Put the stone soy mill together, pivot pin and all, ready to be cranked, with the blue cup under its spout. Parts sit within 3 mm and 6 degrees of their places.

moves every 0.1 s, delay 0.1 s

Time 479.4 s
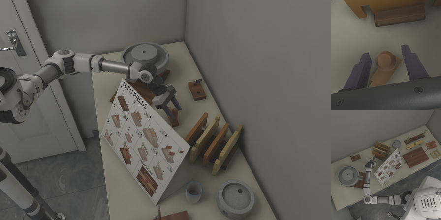C549 R511736449552580471451500413051e392688483

R506454513500487499500
R511454523499483500500e502477504
R518466537499481499500
R522484548500481499500
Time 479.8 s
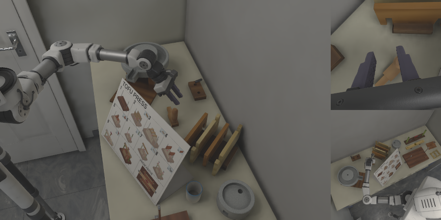C549 R514718456558580481470500405035e392678485

R525501554500481499500
R525511554500481499500
R524519553500481499500
R523523552500481499500
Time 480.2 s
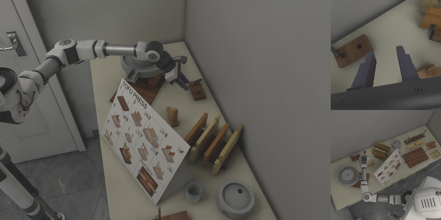C549 R525718478561579497496499400035e398676484

R522526551501481499500
R522528550501481499500
R522530550501480499500
R521530549501481499500
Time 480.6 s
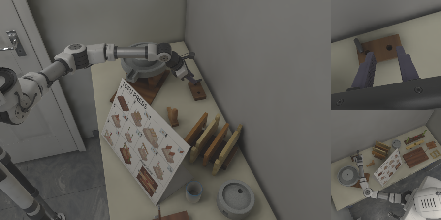C549 R534729498560578514523499403035e408679480

R519528544501482499500
R516526538501484499500
R511520528501489500500
R507512518501493500500
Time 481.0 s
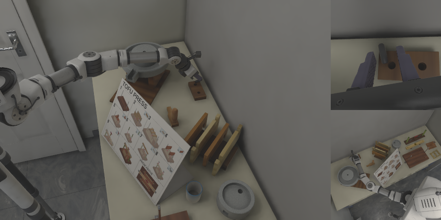C549 R542740515556578528545500411035e422682472

R503506508
hold
hold
hold
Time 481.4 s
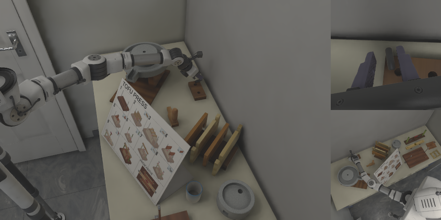C549 R543742518555578531549500413035e428683467

R500504500500501500496
R501508499
R501513498500502500500
R501514498
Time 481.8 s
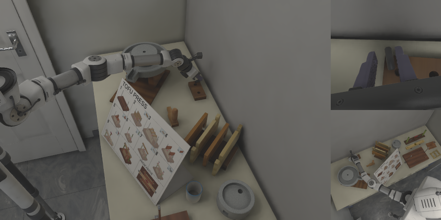C549 R543744518555578530548500412031e428683467

R500512499
R500508499
R500505500500501500500
hold
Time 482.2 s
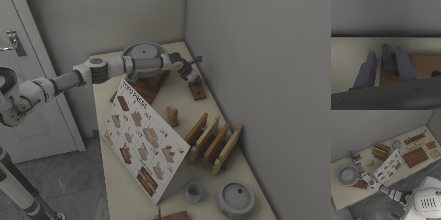C549 R543748518556578530547500412031e429686466

hold
R500500499500500500470
hold
R500500500
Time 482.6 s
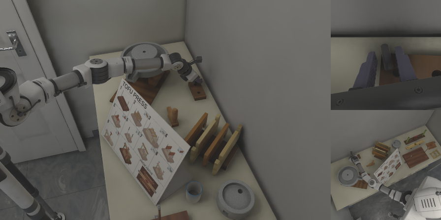C549 R543749518556578529546500411031e429686465

hold
hold
hold
hold
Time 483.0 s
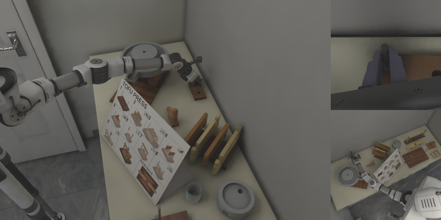C549 R543749518556578529546500411013e429686465

hold
R500494500
R500487500
R499475500500504500500
R496464499500509500500
R490454500500512500500
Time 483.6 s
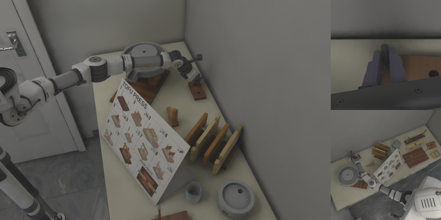C549 R543744518556578528545500411013e427684467

R484451500500514500500
R475452501500515500500
R468456502499516500500
R461462503499515500500
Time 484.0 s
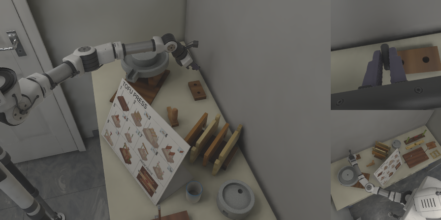C549 R537724518561577518527501404013e417677476

R457467503500515500500
R453472503500515500500
R450476504499516500500
R448480504499516500500
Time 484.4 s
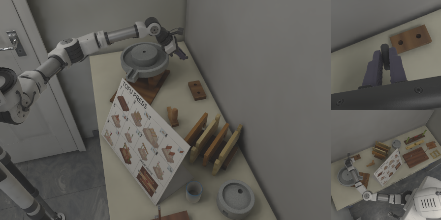C549 R520710519563577505506501400013e399674484

R447484505500516501500
R446487504500515501500
R445489505499515500500
R445493505499515500500
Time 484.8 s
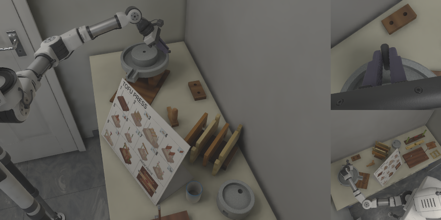C549 R498703521562578491484501401013e382674488

R445496505500516500500
R450501504500514501500
R457504503499512501500
R471508502499509501500
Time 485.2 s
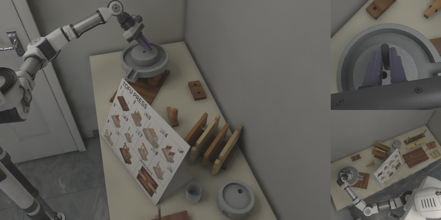C549 R476701523559578478464501407013e368676488

R484509502500506500500
R494506500
R498503500
hold
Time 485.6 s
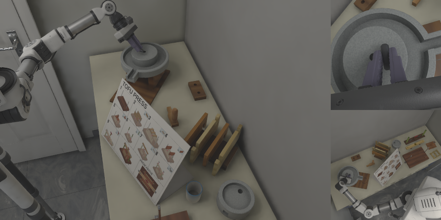C549 R468703524557578472456500410013e365678488

hold
R501504500
R501508500
R500511500
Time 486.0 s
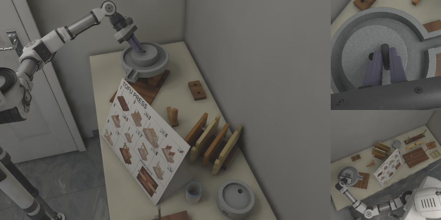C549 R468705524557578472456500410013e365679487

R500510500
R500508500
R500506500
hold
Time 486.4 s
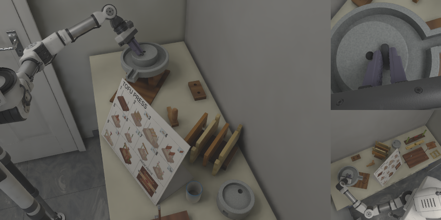C549 R468708524557578472456500410013e364681487

hold
R500502500
R500501500500500501524
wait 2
R500500500
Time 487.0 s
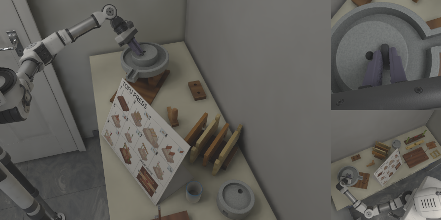C549 R468709524556578472456500410017e364681487

hold
hold
hold
R500498500501500503500
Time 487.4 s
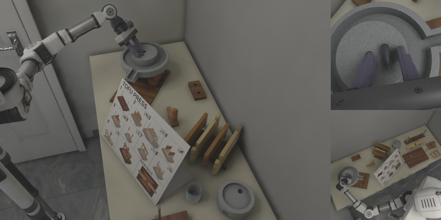C549 R468709524556578472456500410037e364681487

R500496500503500507500
R501493500506500513500
R500492500508500516500
R501491500509500518500
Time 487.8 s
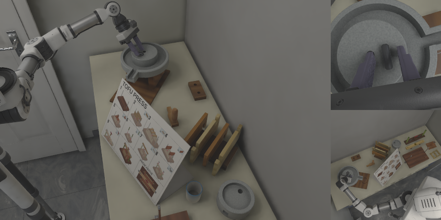C549 R468707524546586477456500410037e367675488

R500494500509500518500
R501495500509500518500
R501496500509500518500
R501497500508500518500
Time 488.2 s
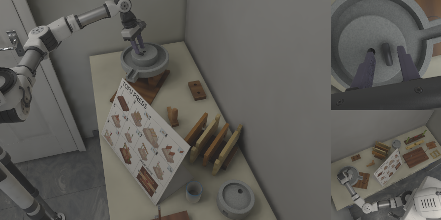C549 R468704524523597489456500410037e375663489

R500498500508500518500
R500499500509500518500
R500500499509500518500
R501501500509500518500
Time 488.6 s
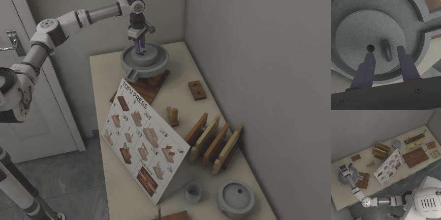C549 R469703524494600503456500410037e390653487

R501501500509500518500
R501502500509500518500
R500502500509500518500e533489488
R500502499509500518500
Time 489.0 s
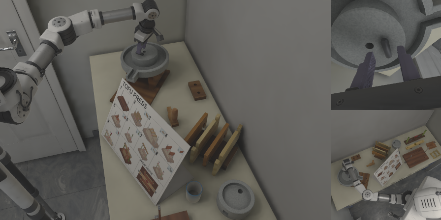C549 R469704524472595514456500410037e400650484

R501501500508500518500e535490483
R501502500507500515500
R500501500505500511500
R499502500503500506500
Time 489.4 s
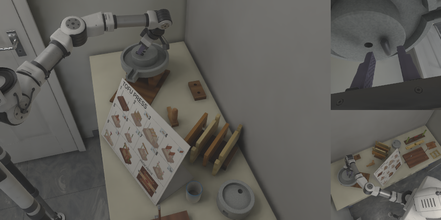C549 R469705524450583525456500410037e415647477

R500501500
hold
hold
R500504499500499500494
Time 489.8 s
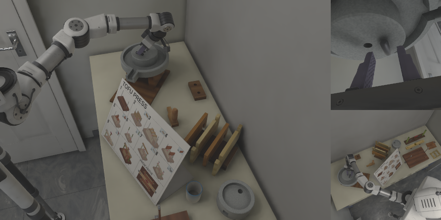C549 R469705524448582526456500410037e416648476

R500508499e502498498
R500510499e502498498
R500507500e501498499
R500505500
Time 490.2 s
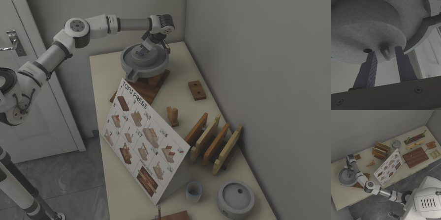C549 R469708523448582525456500410031e416647476

hold
hold
R500500500500500500470
hold
hold
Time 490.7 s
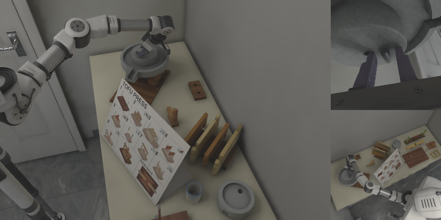C549 R469709523448582525456500410031e417648476

hold
hold
hold
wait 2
R500495500499499498500
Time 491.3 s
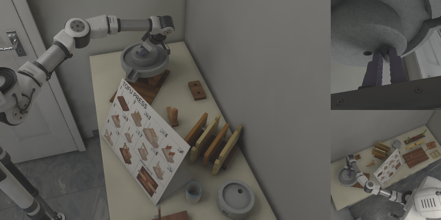C549 R469709523448582525456500410013e417648476

R500490501498498495500
R500489502496496490500
R500491502494494486500
R500492502493493483500
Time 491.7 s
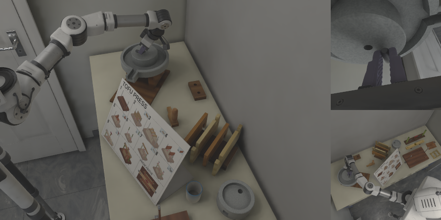C549 R469705524456587520460500408013e414646477

R500494502493493482500
R500495502494493482500
R500496503494493482500
R500496502495493482500
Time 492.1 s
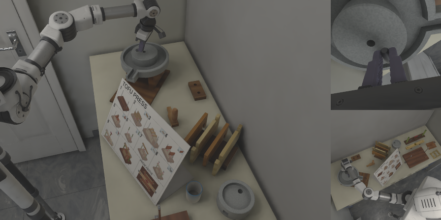C549 R469703524477597508470500405013e402644481

R500496502495493482500
R501496502496493482500
R501497503496493482500
R501498503496493482500
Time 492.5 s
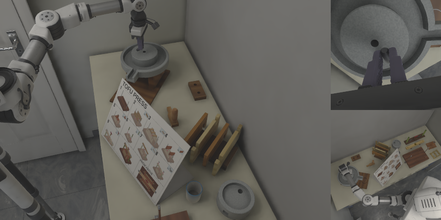C549 R470701526503600500480501402013e389645485

R501498502497493481500
R501497502498493481500
R501497502498494481500
R502498503498494481500
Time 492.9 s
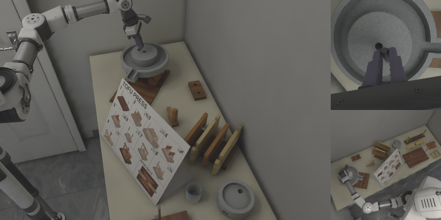C549 R470700527529596498490501401013e374649488

R502499503498493481500
R502498503499493481500
R502498503500493481500
R502499503501493482500
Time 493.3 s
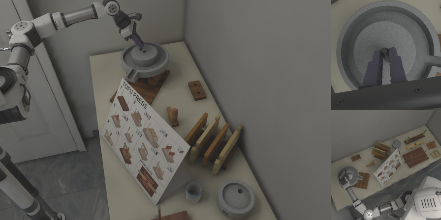C549 R471700528554584500499500400013e361657488

R502500503501493482500
R502499503501493481500
R502499503502493481500
R501500503502494485500
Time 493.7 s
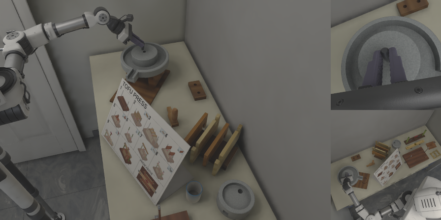C549 R472699529574567507510500400013e349667486

R501500502501496489500
R501500501501498494500
hold
R500500500500500500500
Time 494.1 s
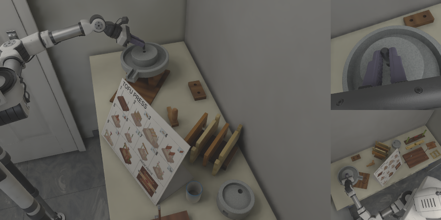C549 R472699530581557512515500401013e344675484

hold
R500501500
R500506500
R501510500
R501511501
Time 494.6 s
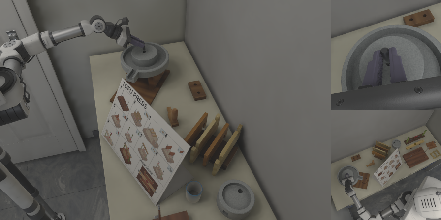C549 R472701530581557512515500401013e344676484

R501510500
R500508500
R500507500
R500507500500500501500
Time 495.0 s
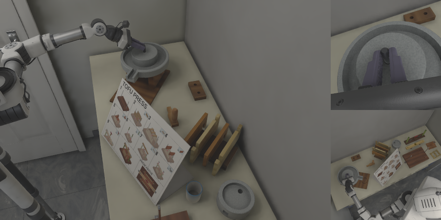C549 R473704530582556512515500401013e344678483

R500509500
R500510500
R500512500499500502500
R501513500
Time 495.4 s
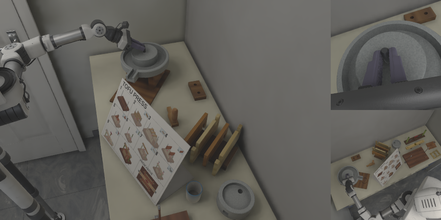C549 R473705530582556513515501401013e344679483

R501513500499500503500
R501513500
hold
hold
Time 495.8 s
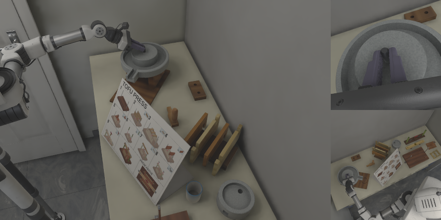C549 R473706530582556513515501401013e344679483

hold
R501508500
R501506500499500502500
R501503500
R500501500499500501510
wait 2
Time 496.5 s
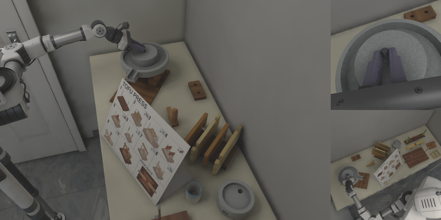C549 R473706530582556513515500401013e344679483

hold
hold
R500499500
hold
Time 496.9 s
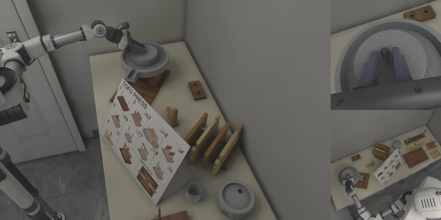C549 R473706530581557512515500401023e344679483

hold
hold
R500496500
R500492500
R500485500
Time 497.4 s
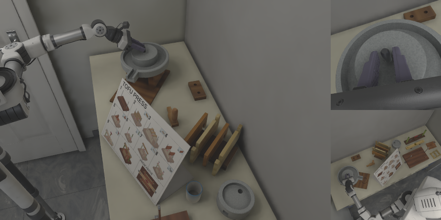C549 R473705530581557512515500401023e344678483

R501482500
R504485500
R506491501
R505497501
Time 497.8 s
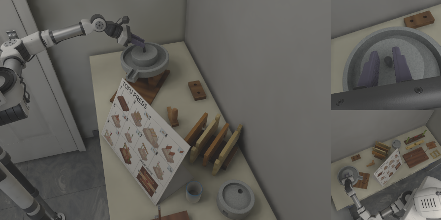C549 R474698530581557512515500401023e345674484

hold
hold
R500500500500500500478
hold
hold
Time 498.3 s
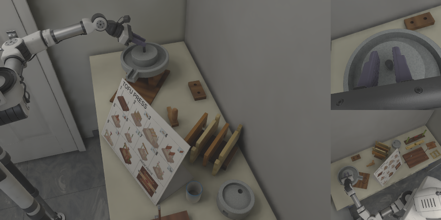C549 R474698530581557512515500401022e346674484

hold
hold
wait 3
R500503500
R500506500
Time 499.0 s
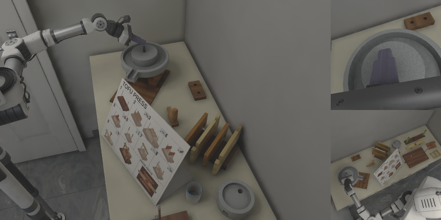C549 R474698530581557512515500401000e346674484

R500508500
R500508500
R500508500500500501500
R500510500
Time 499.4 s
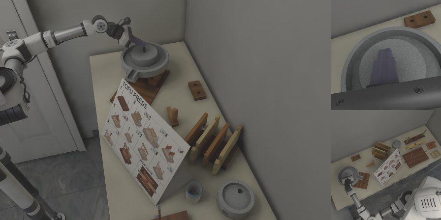C549 R475700530581557512515500401000e346676484

R501514500
R501517500
R501520500499501503500
R501520501
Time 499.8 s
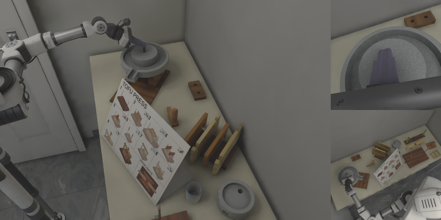C549 R474702530582556513515500401000e346677484

R501520500
R500520500499500503500
R500520500
R500521501499500504500
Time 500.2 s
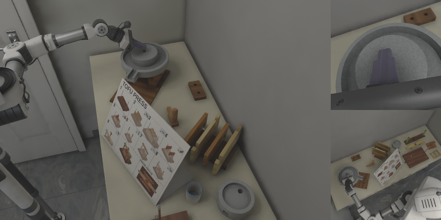C549 R475705530582556512515500401000e346678484

hold
R501521501
hold
R501521500498500505500
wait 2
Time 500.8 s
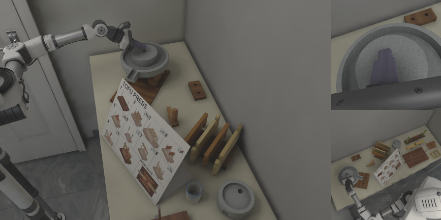C549 R475705530582555513515501401000e346679484

R500515501
R500508501498500505540
R502495499498500505540
R508483495499499504540
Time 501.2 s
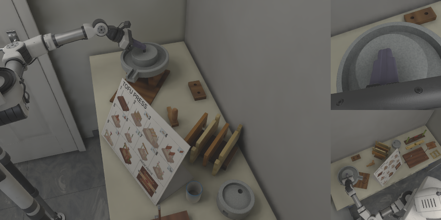C549 R474705530581557512515500401000e346678484

R522475485500498503540
R534480474500498503540
R543489467499497503539
R544495465499497503500
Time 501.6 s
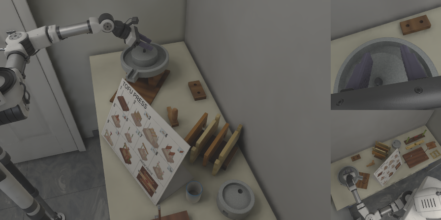C549 R484697523578561514517500402054e352668486

R542497463500497503500
R540499461500497502500
R540501460499497502500
R539503459499497503500
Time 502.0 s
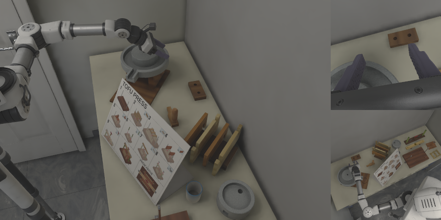C549 R501696507575564517522500402071e366660489

R538503458499497503500
R536503457499497502500e544489496
R535504456499496502500e543491494
R534505455499496503500
